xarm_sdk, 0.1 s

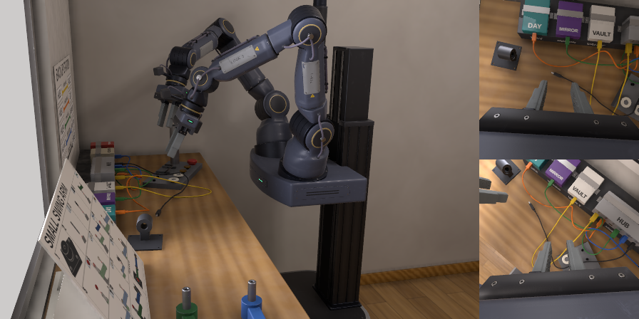R 494 34 234, 31 30 -90, 69 -72 0, 25. L 498 225 191, 45 0 -90, 1 -100 0, 40. Base. Camera 646 1603 548, -24 -93 -27, -97 24 1
right.set_servo_cartesian([493.9, 34.1, 233.8, -179.9, -25.6, 43.7])
right.set_gripper_position(193)
left.set_servo_cartesian([497.7, 225.2, 191.5, 179.8, -26.4, 0.8])
left.set_gripper_position(309)
base.move(0.0, 0.0, 0.0)

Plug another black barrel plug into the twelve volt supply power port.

right.set_servo_cartesian([504.5, 85.4, 207.6, -180.0, -26.0, 52.3])
left.set_servo_cartesian([467.9, 270.1, 174.3, 179.9, -26.2, 0.9])
